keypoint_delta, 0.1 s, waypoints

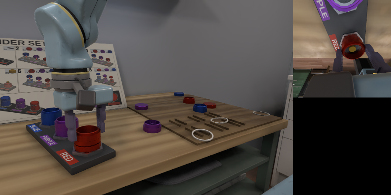R -134 149 342, 1 100 0, 71 -1 71, 51. Base. Camera 206, 1 21 98, 100 -2 0

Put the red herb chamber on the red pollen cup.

R494505521486500546509501454 B500499500
